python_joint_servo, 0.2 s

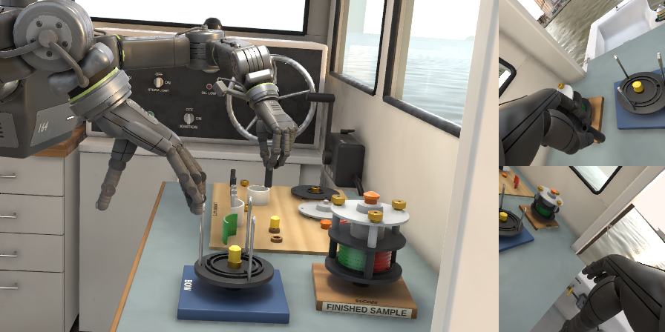R joints 125 99 -107 111 96 -71 -7, 423 -440 269, 0 0 -100, 94 34 0, 81, tips 13 -10 103, 18 89 104, 3 90 105, -11 90 102, -24 88 86. L joints 97 42 -96 109 80 -53 26, 520 58 213, 0 0 -100, -69 72 0, 7, tips 12 -29 104, 20 -49 106, 6 -48 105, -8 -36 49, -18 -35 44. Torso joints 773. Base. Camera 596 -1068 467, -10 97 -23, 99 12 7
right.servo_j([2.173, 1.728, -1.862, 1.935, 1.676, -1.245, -0.120])
right.gripper.move(0.081)
right.move_thumb(0.013, -0.010, 0.103)
right.move_index(0.018, 0.089, 0.104)
right.move_middle(0.003, 0.090, 0.105)
right.move_ring(-0.011, 0.090, 0.102)
right.move_little(-0.024, 0.088, 0.086)
left.servo_j([1.697, 0.727, -1.670, 1.895, 1.390, -0.928, 0.446])
left.gripper.move(0.007)
left.move_thumb(0.012, -0.029, 0.104)
left.move_index(0.020, -0.049, 0.106)
left.move_middle(0.006, -0.048, 0.105)
left.move_ring(-0.008, -0.036, 0.049)
left.move_little(-0.018, -0.035, 0.044)
torso.move(0.773)
base.move(0.000, 0.000, 0.000)

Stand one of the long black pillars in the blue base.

right.servo_j([2.175, 1.727, -1.860, 1.934, 1.678, -1.248, -0.121])
left.servo_j([1.704, 0.509, -1.646, 1.755, 1.459, -0.921, 0.374])
left.gripper.move(0.000)
left.move_thumb(0.013, -0.036, 0.102)
left.move_index(0.019, -0.044, 0.104)
left.move_middle(0.005, -0.046, 0.104)
left.move_little(-0.018, -0.034, 0.045)
torso.move(0.772)
